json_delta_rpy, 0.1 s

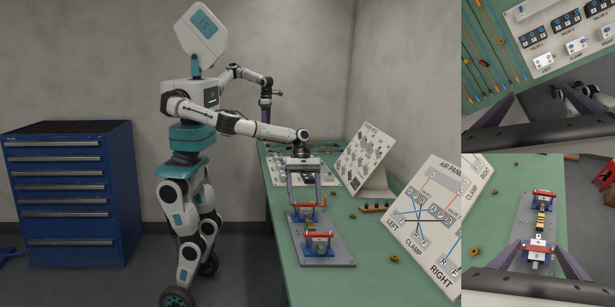R 639 -354 82, 16 -55 -82, -96 -27 0, 93. L 345 371 208, 0 0 -100, 0 -100 0, 128. Base. Camera 702 -1462 602, -29 91 -29, 95 30 -2

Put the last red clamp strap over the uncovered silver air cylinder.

{"right": {"grip": 0.83}}
